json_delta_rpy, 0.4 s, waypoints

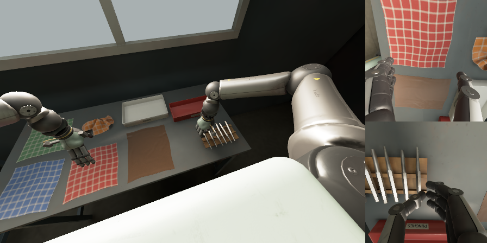R 452 -264 905, 1 0 -100, -8 100 0, 0, tips 0 -9 145, 23 9 147, 0 7 147, -23 7 147. L 499 340 986, 1 0 -100, 100 0 1, 126, tips 0 76 145, 23 -74 147, 0 -74 147, -23 -74 147. Base. Head -18 54. Camera 126 -21 1549, 56 -18 -81, -31 -95 0

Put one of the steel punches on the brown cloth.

{"right": {"position": {"x": -1.4, "y": -3.3, "z": -6.3}, "rotation": {"roll": 1.6, "pitch": 0.1, "yaw": -0.8}, "thumb": {"thumb_x": 0.0, "thumb_y": -0.7, "thumb_z": -1.1}, "index": {"index_x": 0.0, "index_y": 1.7, "index_z": -0.7}, "middle": {"middle_x": 0.0, "middle_y": 1.5, "middle_z": -1.1}, "ring": {"ring_x": 0.0, "ring_y": 1.8, "ring_z": -0.7}}, "left": {"position": {"x": -0.5, "y": -0.7, "z": 0.5}}, "base": {"forward": 0.1, "left": 0.1, "turn_left": 0.0}}
